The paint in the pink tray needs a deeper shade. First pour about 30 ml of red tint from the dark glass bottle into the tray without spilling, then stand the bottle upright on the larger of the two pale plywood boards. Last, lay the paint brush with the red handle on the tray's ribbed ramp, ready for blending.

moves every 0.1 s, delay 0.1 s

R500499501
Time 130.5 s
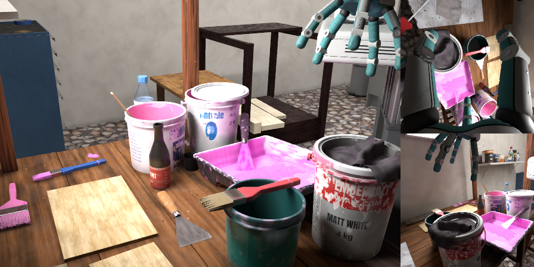C523 R569538436473590466419498559158t500410647i585472647m553573647r447573647l415472647e612422536

R496500501501501500500t500504500i496501500m498497500r502497500l504501500
R489503500502502500500t500507500i493502500m496494500r504494500l507502500
R478506499504504501500t500510500i491503500m494492500r506492500l509503500
R466510498507507501500t500510500i490503500m494492500r506492500l510503500
R455514500509510501500t500509500i490503500m494491500r506491500l510503500
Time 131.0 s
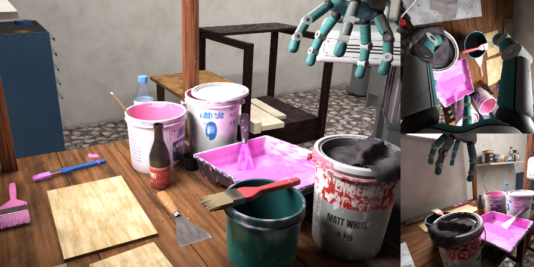C523 R563540436471591472422494562146t500419647i577475647m548566647r452566647l423475647e610422532

R446518502511511501500t500506500i490504500m494491500r506491500l510504500
R443520506511511501500t500505500i490504500m494491500r506491500l510504500
R443521509511512501500t500505500i490504500m493491500r507491500l510504500
R444522514511512501500t500507500i490503500m493491500r507491500l510503500
R445524517511512501500t500508500i489503500m493491500r507491500l511503500
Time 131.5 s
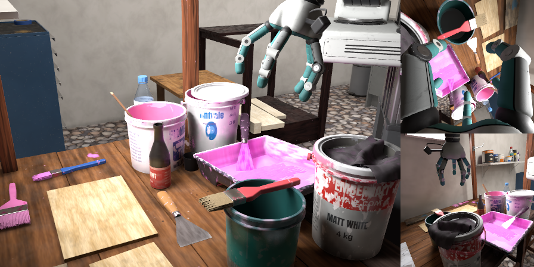C523 R533551438467594497436480574118t500429647i562480647m538552647r462552647l438480647e596430513

R447525521511511501500t500508500i496501500m497497500r503497500l504501500
R449526524511511501500t500508500i496501500m497496500r503496500l504501500
R451526527511512501500t500509500i497501500l503501500
R453527530511512501500t500501500i492503499m496494499r504494499l508503499
R456528533510511500500t500511499i478507496m487482496r513482496l522507496
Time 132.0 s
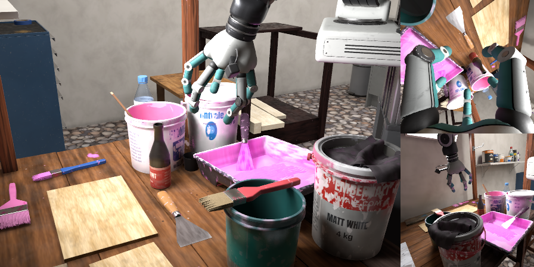C523 R505565451470592524453464581097t500442647i554482647m533545647r467545647l446482647e578444500

R458528536510511500500t500502500i500500499m501500500r499500500l500500499
R461528539510511500500i506498501l494498501
R465528541510511500500
R471529539509510500500t500499500m503505500r497505500
R476530535508508500500
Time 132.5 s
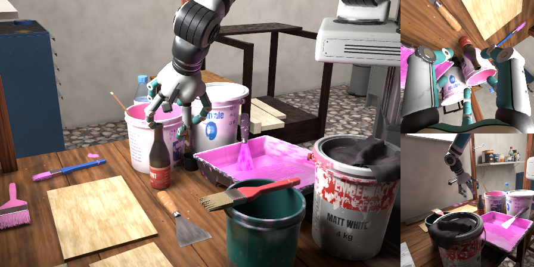C523 R482583473479585548471448580094t500445647i552483647m533544647r468544647l448483647e557467497

R484532528506506500500
R491532520504504500500
R496530513
R498527508
R500521505
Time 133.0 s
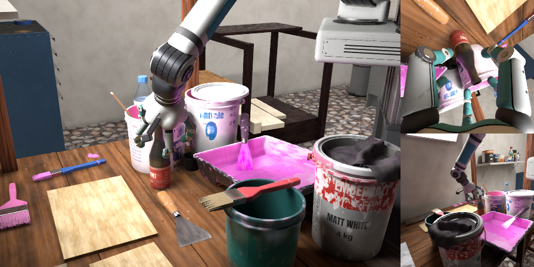C523 R477598483484582555476443578095t500445647i553483647m533545647r467545646l447483647e549479497

R501513503
R501506502
R501502500
hold
hold
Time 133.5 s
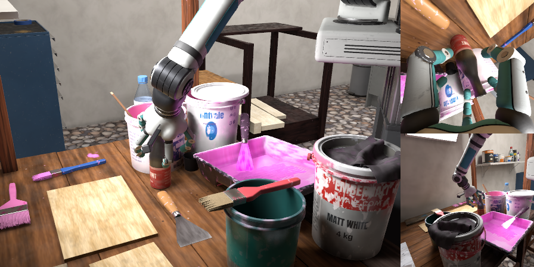C523 R476604484483582555476443578095t500445647i553483647m533545646r467545646l447483647e548484496

hold
hold
R502498501
R502497502
hold
R502498501
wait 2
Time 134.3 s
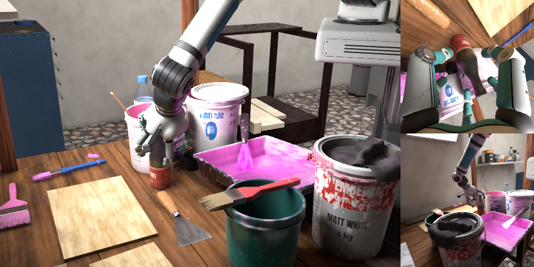C523 R477604484483582554476443578095t500445647i553483647m533545646r467545646l447483647e548484496

R501501501t500502500i498501500m499498500r501498500l502501500
R500505502t500501500i499500500m499499500r501499500l501500500
R499511504t500508499i489503498m494491499r506491499l511503498
R499516506t500501500i499500500m499499500r501499500l501500500
R499519508t500502500i497501500m499498500r501498500l503501500
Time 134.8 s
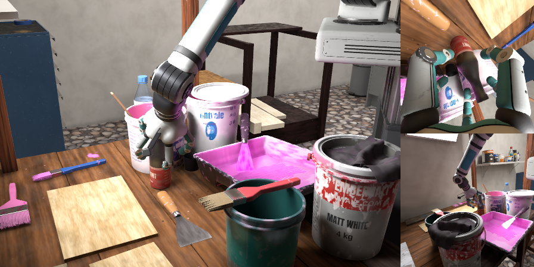C523 R476607485483582555476443578085t500449647i548484646m530541646r470541646l452484646e547486496

R498520508t500507499i491503499m495493499r505493499l509503499
R499519508t500502500i499501500m499499500r501499500l501501500
R499517507501500500500t500503500i497501500m498497500r502497500l503501500
R499512505t500498501i504499501m502502501r498502501l496499501
R500509505t500499500
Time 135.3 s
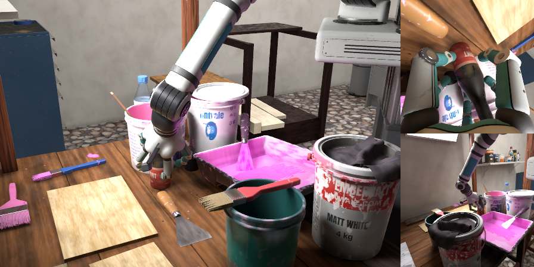C523 R475618489484582555476442578078t500452647i544486646m528538646r472538646l456486646e544494497

R500505504
R501503503
Rm500501500r500501500
hold
Rt500502500i498501500m498499500r502499500l502501500
Rt500505500i494502500m496495500r503495500l506502500
Rt500508500i491503500m495492500r505492500l509503500
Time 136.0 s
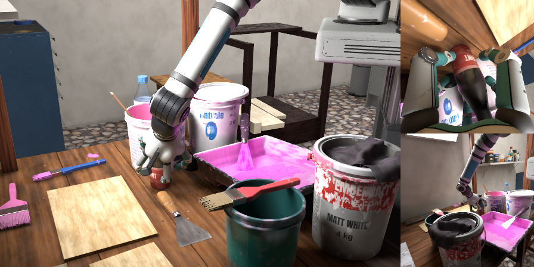C523 R474620490483582555476442578081t500452647i546485647m529539647r472539647l454485647e544496497

Rt500510500i489503500m494491500r506491500l511503500
Rt500511500i489503500m493491500r507491500l511503500
Rt500506500i495501500m497496500r501499500l505501500
Rt500506498i491503496m493490496r508490496l509503496
Rt500516493i479507489m484478488r516478488l521507489
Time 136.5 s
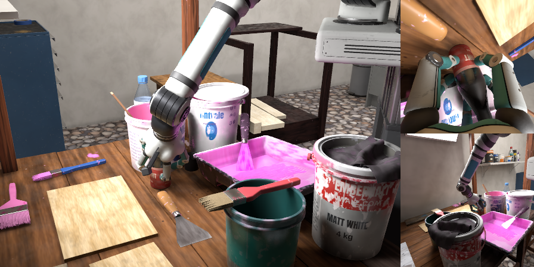C523 R474620490483582555476442578062t500462647i533489647m523532648r476532648l467489647e544496497

Rt500526486i468511480m477469478r524468478l532511480
Ri470510482r523471480l529510482
Rm478471481
Rt500524489l528510484
Rt500523489
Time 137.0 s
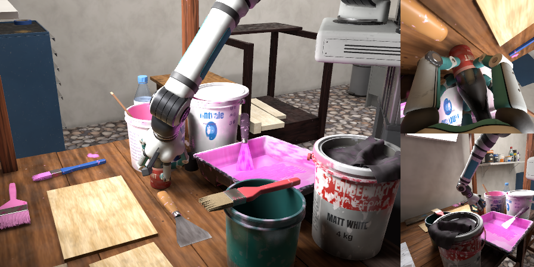C523 R475621490483582555476442578057t500464645i530490644m522529646r477529646l470490644e544496497

Rm477471480
hold
hold
R501495500
R502489499
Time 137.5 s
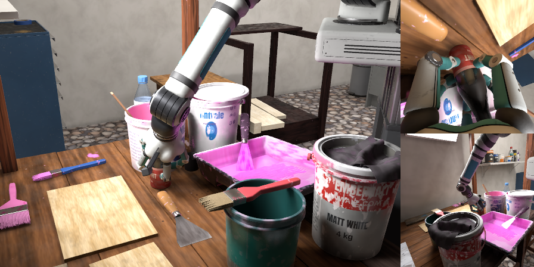C523 R474620490484582555476442578057t500464645i530490644m522529646r477529646l470490644e544496497

R502480497
R503472495i471508483m477472480r524473481
R505466492498501501500
R508466490496501500500
R513477489492503500500
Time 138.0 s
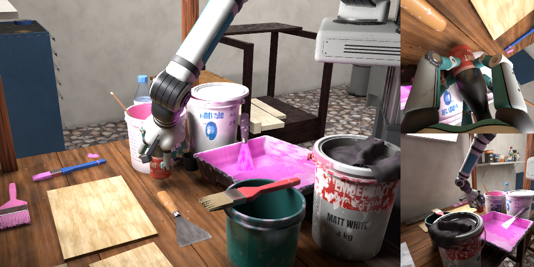C523 R475610487483582554476443579057t500464645i530490644m522529646r478529646l470490644e546487497

R517491489488505500500
R520503489484507500500
R522511489482509501500
R523513490481511502500
R523511491480512502500
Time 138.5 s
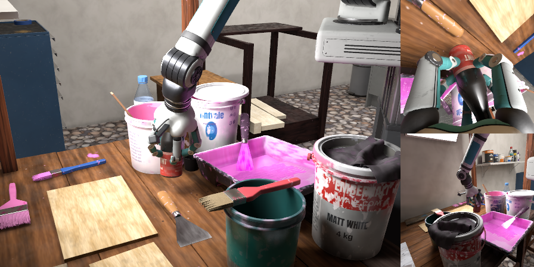C523 R484607480487593535485463592057t500464645i530490644m522529646r478529646l470490644e549474500

R521507492480513502500i471508484m476472480r525473481l527509485
R519504493481514503500
R517501494482515504500
R516498496483516505500
R514496500484516505500
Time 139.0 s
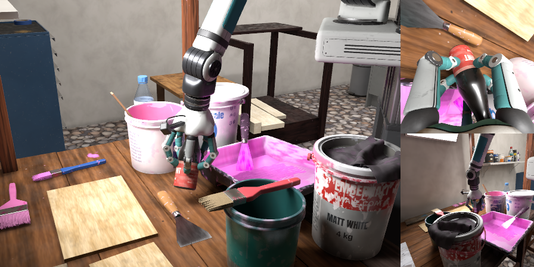C523 R495612475486599504510497599057t500464645i530490644m522529646r478529646l470490644e551465505

R512494503485517506500
R510491506486517506500
R509489508487517507500
R507488513488518507500
R506487516489518508500
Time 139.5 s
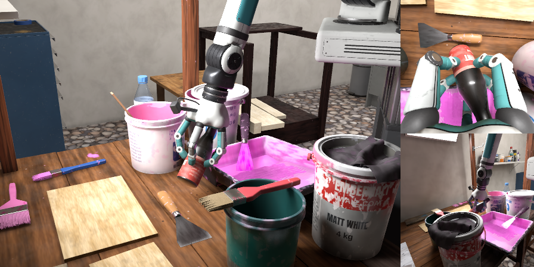C523 R500609476473595483539527588057t500465645i530490644m522530646r478529646l470490644e554457510

R505487517490516509500
R503490517490514510500
R501496514490511512500
R500501510490507513500
R500504504490504514500i471507484m475472479r526473480l527509486
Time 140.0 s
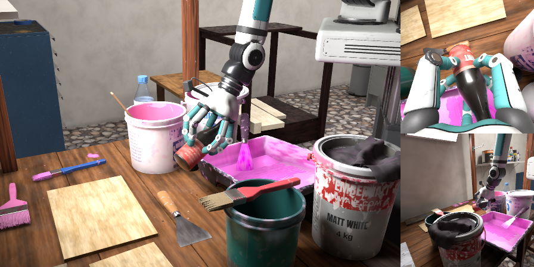C523 R501604484451584476554551567057t500465645i530490644m522530646r478529646l470490644e556453513

R499505500489501514500
R500503498490500513500
R501499499492500511500
R502496500494500508500
R502496501496499505500
